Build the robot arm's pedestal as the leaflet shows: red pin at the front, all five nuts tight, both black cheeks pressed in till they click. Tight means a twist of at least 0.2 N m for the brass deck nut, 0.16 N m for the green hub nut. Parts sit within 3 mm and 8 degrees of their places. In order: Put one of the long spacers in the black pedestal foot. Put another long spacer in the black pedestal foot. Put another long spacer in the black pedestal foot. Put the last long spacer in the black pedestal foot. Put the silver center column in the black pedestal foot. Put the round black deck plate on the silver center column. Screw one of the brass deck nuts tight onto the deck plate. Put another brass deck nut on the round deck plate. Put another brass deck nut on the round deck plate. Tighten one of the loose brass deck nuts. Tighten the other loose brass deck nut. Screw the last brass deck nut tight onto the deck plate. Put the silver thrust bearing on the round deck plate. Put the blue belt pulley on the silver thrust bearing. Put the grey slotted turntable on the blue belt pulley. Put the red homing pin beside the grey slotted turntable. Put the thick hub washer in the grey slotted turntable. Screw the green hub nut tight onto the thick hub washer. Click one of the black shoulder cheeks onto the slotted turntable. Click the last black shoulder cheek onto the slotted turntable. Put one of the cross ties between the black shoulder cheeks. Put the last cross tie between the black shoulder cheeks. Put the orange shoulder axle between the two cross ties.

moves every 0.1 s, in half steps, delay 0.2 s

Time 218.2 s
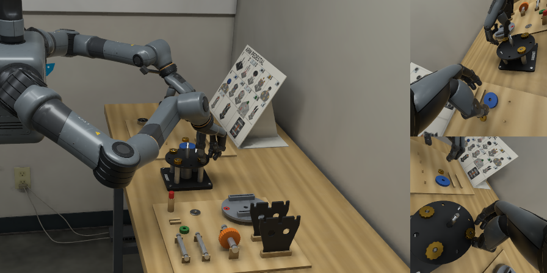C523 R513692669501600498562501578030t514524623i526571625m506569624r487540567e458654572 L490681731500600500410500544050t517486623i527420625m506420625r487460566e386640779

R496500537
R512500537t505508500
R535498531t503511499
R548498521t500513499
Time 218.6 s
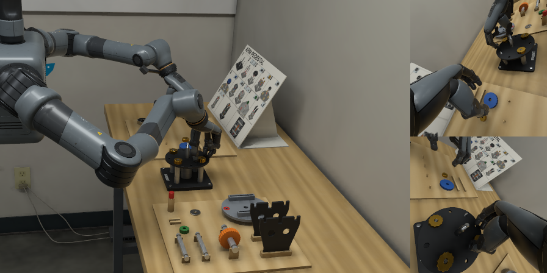C523 R510692676500600498562502578039t519515624i526571625m506569624r487540567e459656576 L489681731500600500410500544050t517486623i527420625m506420625r487460566e386640779

R538500508t497511498
Rt497502500
Rt498498500 L499498496
R497498500t498496501
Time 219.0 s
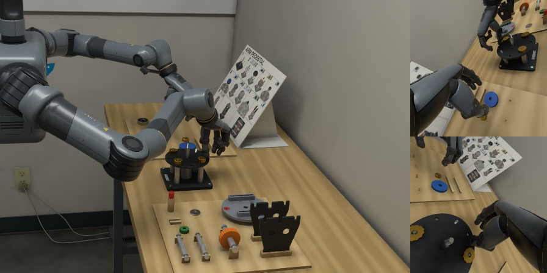C523 R518692679500600498562502578026t519528623i526571625m506569624r487540567e462655581 L490682732500600500410500544050t517486623i527420625m506420625r487460566e386640779

Rt499497500
R501502502 L500502503
R501502502
R501502502
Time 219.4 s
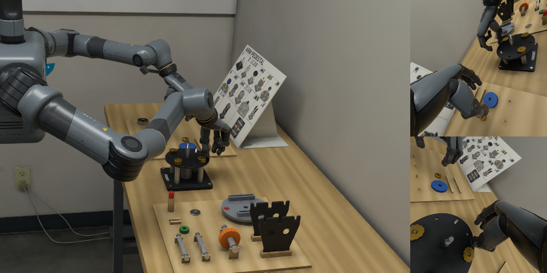C523 R517692679500600498562501578030t517524624i526571625m506569624r487540567e462655581 L490682731500600500410500544050t517486623i527420625m506420625r487460566e386640779

hold
hold
hold
R510500477
R513498453502500499500
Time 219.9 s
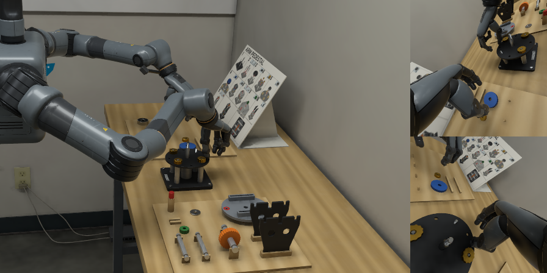C523 R517692679500600498562501578030t517524623i526571625m506569624r487540567e462655581 L489682731500600500410500544050t517486623i527420625m506420625r487460566e386640779

R494498451
R468498464 L500498497
R460500486
R462500507
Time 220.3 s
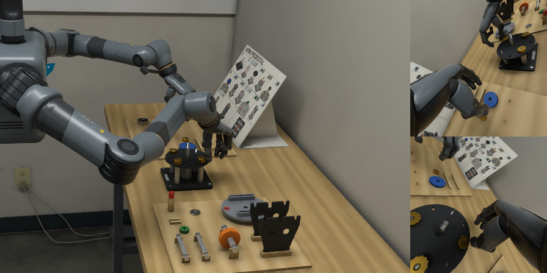C523 R517692671501600499562500578029t517524623i526571625m506569624r487540567e458655573 L490682731500600500410500544050t517486623i527420625m506420625r487460566e386640779

R471498524
R479498535t504501500
R496500537t505505500
R513500536t504508500
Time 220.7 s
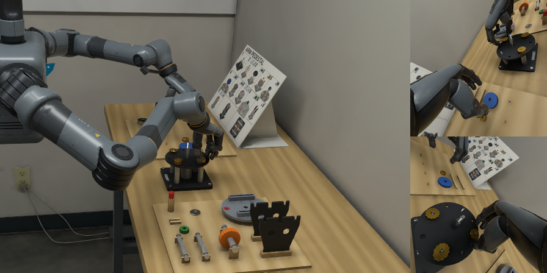C523 R510692672501600499562500578036t514518624i526571625m506569624r487540567e458656573 L490681731500600500410500544050t517486623i527420625m506420625r487460566e386640779

R534500529t502510499
R548500515t499511499
R547500485e508482501
R530498460t498501500e498484476
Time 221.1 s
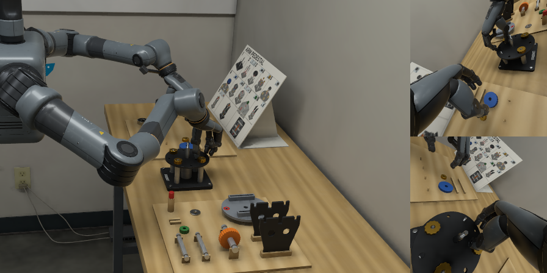C523 R514692679500600499562501578030t520523624i526571625m506569624r487540567e461656580 L489681732500600500410500544050t517486623i527420625m506420625r487460566e386640779

R498498453t498497500 L499498496
R468498461
R459498484t499497500
R459500510 L498500504
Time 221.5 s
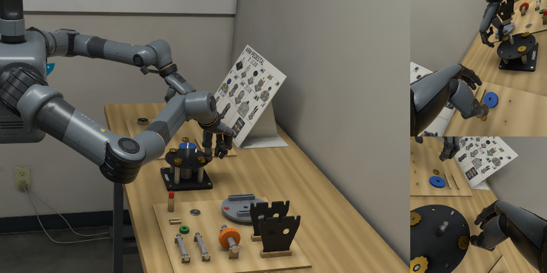C523 R517692671501600499562500578027t517527623i526571625m506569624r487540567e458654572 L490681731500600500410500544050t517486623i527420625m506420625r487460566e386640779

R470502527t502498501 L498500504
R481500534
R496500537t504504500
R513500536t504508499
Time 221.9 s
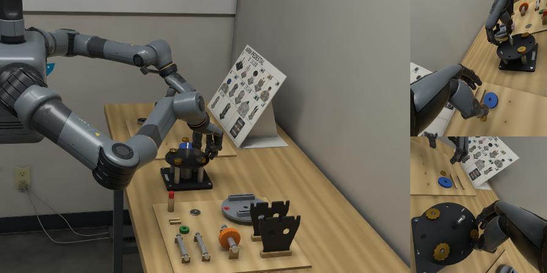C523 R510692672501600499562500578036t514518624i526571625m506569624r487540567e458656573 L490681731500600500410500544050t517486623i527420625m506420625r487460566e386640779

R534500529t502510499
R549500517t500511498
R547500485t497508499
R530498460t497502500
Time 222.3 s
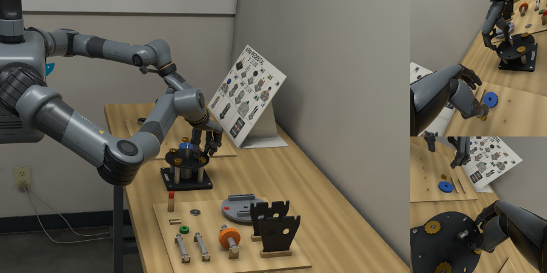C523 R514692679500600499562501578031t521523624i526571625m506569624r487540567e461655580 L489681732500600500410500544050t517486623i527420625m506420625r487460566e386640779

R497498451t498498500 L499498496
R467498462t499497500
R460500486
R462500510t501497501
